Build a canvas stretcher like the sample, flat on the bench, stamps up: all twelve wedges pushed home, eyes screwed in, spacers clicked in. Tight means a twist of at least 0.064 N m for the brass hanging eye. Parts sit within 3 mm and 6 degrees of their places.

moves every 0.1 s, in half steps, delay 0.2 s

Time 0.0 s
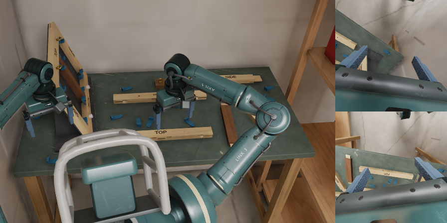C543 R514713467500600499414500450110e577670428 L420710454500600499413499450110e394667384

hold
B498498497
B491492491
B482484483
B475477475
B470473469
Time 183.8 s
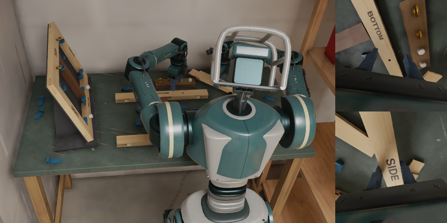C543 R575775595501600500558500581042e631709550 L526777595500600499547501588064e481709534

B487513427
B487514424
B487513424
B487513423
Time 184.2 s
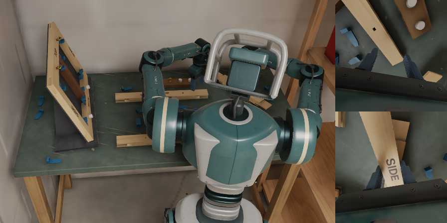C543 R597775586501600500572500569042e645709528 L548777594499600499563501578064e494709543

B487513424
B488513429
B488512432
B489511439
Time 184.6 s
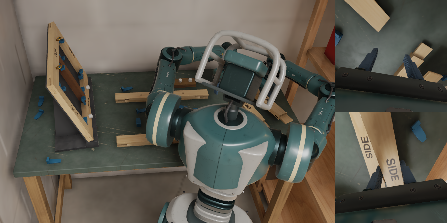C543 R621775568500600500586500550042e655709501 L576777588499600499579501561064e511709551

B490509446
B492507456
B494506465
B496505475
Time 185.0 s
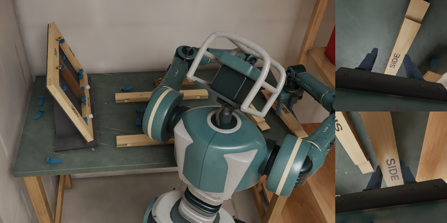C543 R637775550500600500594500533042e657709478 L597777578499600500590501544064e526709554

B498502486
hold
hold
hold
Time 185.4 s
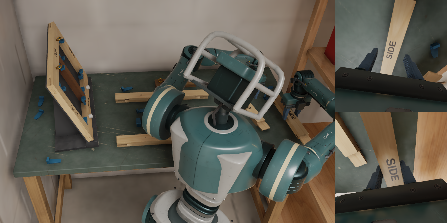C543 R643775541500600500597500525042e657709468 L605777572499600500593501537064e533709555

hold
hold
R495500483 L502512498
R492500468 L504524499
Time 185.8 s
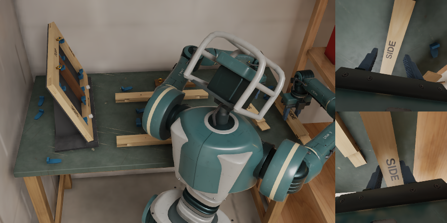C543 R643775541500600499597500525042e657709468 L605777573499600500593501537064e533709555

R493498464 L505528497500502500500
R492498468 L504526499
R494500480 L502516500
L500504500
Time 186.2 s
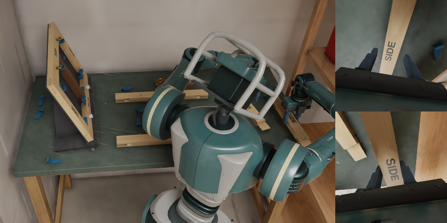C543 R642775535500600500597500525042e661708463 L606782572499600499593501536064e534711554

R500498500
hold
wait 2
L500512500
L500526500
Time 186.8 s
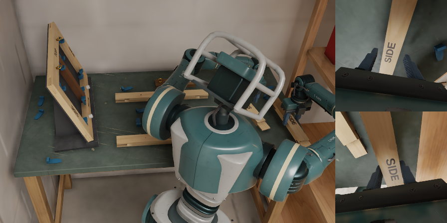C543 R641775533500600499597500525042e662708461 L606783572499600500593501536064e534712554

L500532500
L500528500500500500460
L500516498500500500460
L500506500500500500460
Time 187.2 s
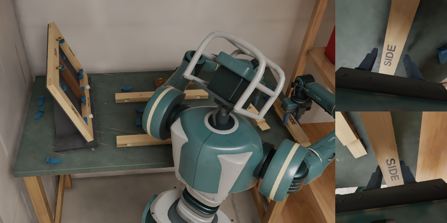C543 R641775533500600499597500525042e662708461 L606786572499600500593501536064e535715554

L500500500500500500460
L500500500500500500460
L500500500500500500490
L500496500500500500490
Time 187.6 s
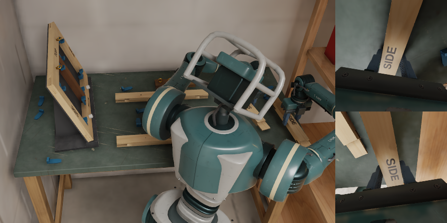C543 R641775533500600499597500525042e662708461 L606789572499600499593501536042e535716554

L497476504500506500490
L495454507500518500500
L487456514500538500500
L482468519500556500500
L479478524500564500500
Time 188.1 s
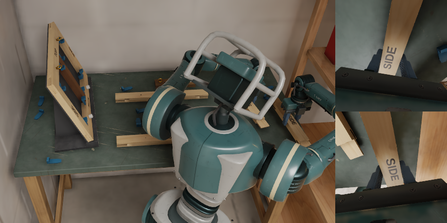C543 R641775533500600499597500525042e662708461 L606785573499600500595501530042e534714554

L479480526500566500500
L479482526500566500500
L479484524500564500500
L479484524500564500500
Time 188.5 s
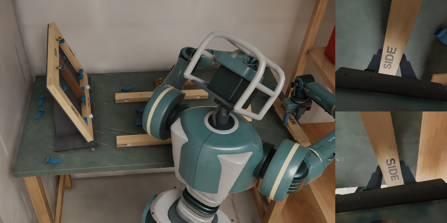C543 R641775533500600499597500525042e662708461 L601779578499600499599501484042e530712556

L479484524500566500500
L482484521500560500500
L484488517502548500500
L490492510502528500500
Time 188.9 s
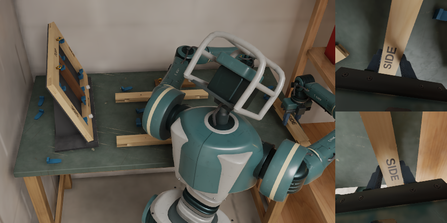C543 R641775533500600499597500525042e662708461 L597776583499600499582500443042e527711557

hold
hold
hold
L500500500 B500500502
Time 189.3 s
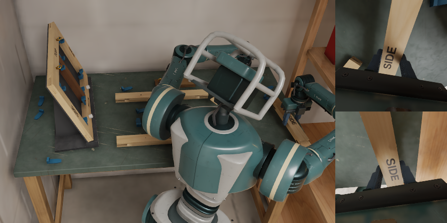C543 R641775533500600499597500525042e662708461 L595774586499600500562501422042e525710558

B500499508
B499498517
B499497527
B499496536
B498496544
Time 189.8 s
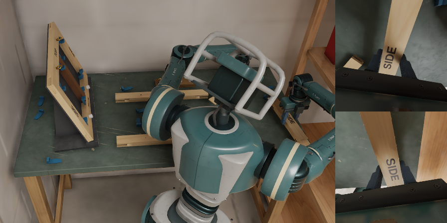C543 R639775535500600499596500528042e661708464 L591774587499600500564501424042e523710557

B498495550
B498494557
B498493564
B497493568
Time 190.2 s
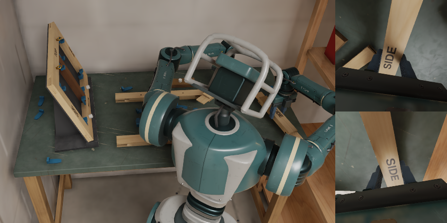C543 R627775545500600499592500540042e658708478 L573774590499600500574501433042e509710551

B497492573
B497492576
B497492578
B497492580
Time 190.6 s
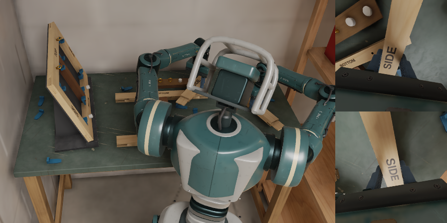C543 R608775556501600499583500556042e650708498 L547774591499600500585501447042e488710539

B497492580
B497492579
B498492577
B498492574
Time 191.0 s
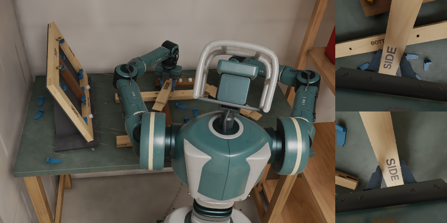C543 R577775566501600500565500576042e635708519 L509774582499600499596501472042e468710519

B497492571
B497493566
B498494560
B498495553
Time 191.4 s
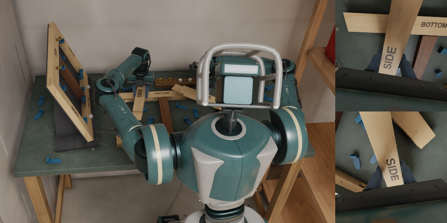C543 R550775568501600500546500589042e617708536 L480774568499600499600501495042e455710497

B498495546
B498496538
B499497530
B499498521
